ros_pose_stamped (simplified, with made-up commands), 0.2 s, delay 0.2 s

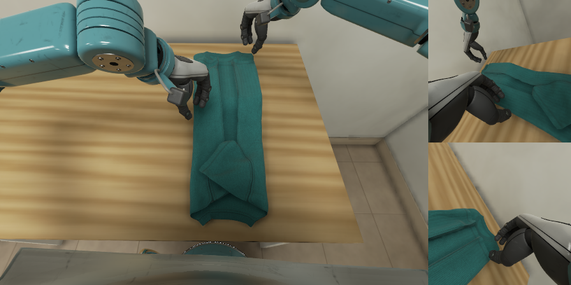R 675 -74 941, 6 3 -100, 88 46 7, 24, tips 15 29 124, 21 67 125, 4 69 125. L 445 60 942, -7 0 -100, -86 50 6, 28, tips 15 -26 124, 21 -69 125, 4 -68 125. Base. Camera 167 3 1268, 51 2 -86, 5 -100 0
right_pose: {position: {x: 0.6753, y: -0.0741, z: 0.9410}, orientation: {x: 0.518, y: 0.855, z: 0.031, w: 0.018}}
right_gripper: {position: 0.0243}
right_thumb: {thumb_x: 0.0152, thumb_y: 0.0287, thumb_z: 0.1238}
right_index: {index_x: 0.0209, index_y: 0.0673, index_z: 0.1250}
right_middle: {middle_x: 0.0041, middle_y: 0.0687, middle_z: 0.1252}
left_pose: {position: {x: 0.4446, y: 0.0595, z: 0.9417}, orientation: {x: 0.501, y: -0.865, z: -0.017, w: 0.033}}
left_gripper: {position: 0.0279}
left_thumb: {thumb_x: 0.0154, thumb_y: -0.0257, thumb_z: 0.1242}
left_index: {index_x: 0.0210, index_y: -0.0686, index_z: 0.1254}
left_middle: {middle_x: 0.0038, middle_y: -0.0685, middle_z: 0.1255}
base: {forward: 0.0000, left: 0.0000, turn_left: 0.000}

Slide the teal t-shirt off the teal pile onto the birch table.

right_pose: {position: {x: 0.6784, y: -0.0757, z: 0.9374}, orientation: {x: 0.562, y: 0.827, z: 0.033, w: -0.007}}
right_gripper: {position: 0.0286}
right_thumb: {thumb_x: 0.0148, thumb_y: 0.0249, thumb_z: 0.1247}
right_index: {index_x: 0.0209, index_y: 0.0685, index_z: 0.1252}
right_middle: {middle_x: 0.0041, middle_y: 0.0693, middle_z: 0.1255}
left_pose: {position: {x: 0.4976, y: 0.0618, z: 0.9523}, orientation: {x: 0.543, y: -0.840, z: 0.000, w: 0.001}}
left_gripper: {position: 0.0288}
left_thumb: {thumb_x: 0.0155, thumb_y: -0.0248, thumb_z: 0.1243}
left_index: {index_x: 0.0209, index_y: -0.0687, index_z: 0.1252}
left_middle: {middle_x: 0.0038, middle_y: -0.0687, middle_z: 0.1257}
